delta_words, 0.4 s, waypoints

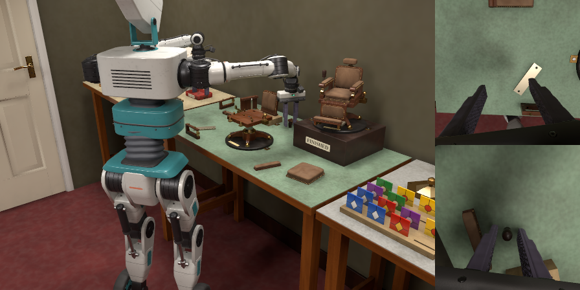R 333 731 1917, 0 100 0, -98 0 -21, 36. L -105 576 2007, 0 100 0, 73 0 -68, 76. Base. Camera 753, -1 40 92, 100 4 0

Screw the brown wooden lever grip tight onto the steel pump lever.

R left 1 away 1 close 34 L right 0 B500500500
